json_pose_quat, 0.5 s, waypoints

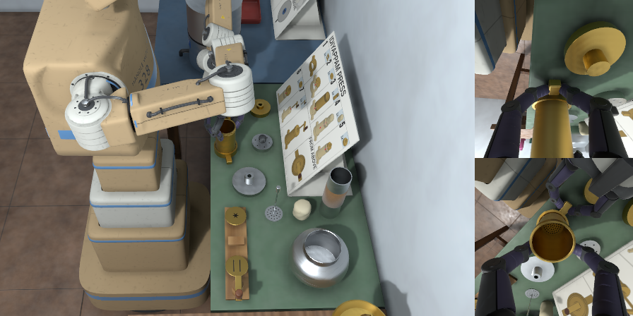R 315 -15 100, 1 0 -100, 72 69 0, 49, tips 0 -35 146, 0 30 146. L 296 41 15, 15 -49 -86, 96 30 0, 11, tips 0 15 145, 0 -13 145. Base. Camera 277 -942 1219, 4 59 -80, 100 -3 3
{"right": {"position": [0.315, -0.015, 0.100], "rotation": [0.004, 0.393, 0.920, 0.001], "gripper": 0.049, "thumb": [0.000, -0.035, 0.146], "index": [0.000, 0.030, 0.146]}, "left": {"position": [0.296, 0.041, 0.015], "rotation": [0.215, 0.573, 0.776, -0.156], "gripper": 0.011, "thumb": [0.000, 0.015, 0.145], "index": [0.000, -0.013, 0.145]}, "base": [0.000, 0.000, 0.000]}

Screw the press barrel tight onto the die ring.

{"right": {"position": [0.314, -0.011, 0.099], "rotation": [0.001, 0.427, 0.904, 0.003], "gripper": 0.034, "thumb": [0.000, -0.025, 0.144], "index": [0.000, 0.020, 0.144]}, "left": {"position": [0.296, 0.039, 0.015], "rotation": [0.214, 0.569, 0.778, -0.158], "gripper": 0.000, "thumb": [0.000, -0.011, 0.131], "index": [0.000, 0.021, 0.125]}}
